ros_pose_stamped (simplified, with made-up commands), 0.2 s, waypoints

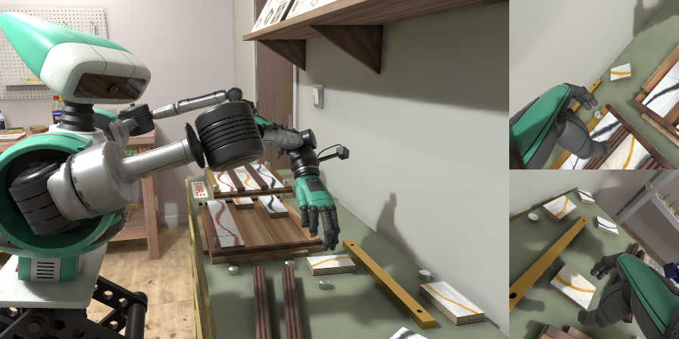R 559 -101 88, -1 0 -100, 2 -100 0, 64, tips 15 7 124, 24 86 125, 7 87 125, -10 40 66, -21 39 60. L 562 406 169, -1 0 -100, -95 31 1, 65, tips 15 -7 124, 24 -87 125, 7 -87 125, -10 -41 66, -22 -39 60. Base. Camera 242 -888 463, 20 95 -25, 98 -22 -2
right_pose: {position: {x: 0.5593, y: -0.1015, z: 0.0878}, orientation: {x: 1.000, y: 0.012, z: -0.003, w: 0.002}}
right_gripper: {position: 0.0641}
right_thumb: {thumb_x: 0.0151, thumb_y: 0.0072, thumb_z: 0.1244}
right_index: {index_x: 0.0236, index_y: 0.0860, index_z: 0.1251}
right_middle: {middle_x: 0.0066, middle_y: 0.0866, middle_z: 0.1251}
right_ring: {ring_x: -0.0099, ring_y: 0.0402, ring_z: 0.0660}
right_little: {little_x: -0.0215, little_y: 0.0388, little_z: 0.0596}
left_pose: {position: {x: 0.5615, y: 0.4057, z: 0.1692}, orientation: {x: 0.588, y: -0.809, z: -0.006, w: 0.004}}
left_gripper: {position: 0.0645}
left_thumb: {thumb_x: 0.0150, thumb_y: -0.0073, thumb_z: 0.1244}
left_index: {index_x: 0.0236, index_y: -0.0868, index_z: 0.1250}
left_middle: {middle_x: 0.0066, middle_y: -0.0869, middle_z: 0.1253}
left_ring: {ring_x: -0.0099, ring_y: -0.0405, ring_z: 0.0661}
left_little: {little_x: -0.0216, little_y: -0.0388, little_z: 0.0596}
base: {forward: 0.0000, left: 0.0000, turn_left: 0.000}

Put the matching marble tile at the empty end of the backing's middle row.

right_pose: {position: {x: 0.5750, y: -0.1162, z: 0.0750}, orientation: {x: 0.999, y: -0.036, z: 0.001, w: 0.004}}
right_gripper: {position: 0.0645}
right_thumb: {thumb_x: 0.0151, thumb_y: 0.0075, thumb_z: 0.1244}
right_index: {index_x: 0.0236, index_y: 0.0862, index_z: 0.1251}
right_middle: {middle_x: 0.0066, middle_y: 0.0860, middle_z: 0.1251}
right_ring: {ring_x: -0.0099, ring_y: 0.0401, ring_z: 0.0657}
right_little: {little_x: -0.0211, little_y: 0.0393, little_z: 0.0593}
left_pose: {position: {x: 0.5618, y: 0.4057, z: 0.1695}, orientation: {x: 0.588, y: -0.809, z: -0.006, w: 0.004}}
left_gripper: {position: 0.0649}
left_thumb: {thumb_x: 0.0150, thumb_y: -0.0070, thumb_z: 0.1244}
left_index: {index_x: 0.0235, index_y: -0.0866, index_z: 0.1250}
left_middle: {middle_x: 0.0066, middle_y: -0.0863, middle_z: 0.1254}
left_ring: {ring_x: -0.0099, ring_y: -0.0407, ring_z: 0.0659}
left_little: {little_x: -0.0214, little_y: -0.0388, little_z: 0.0597}
base: {forward: 0.0001, left: 0.0000, turn_left: 0.000}
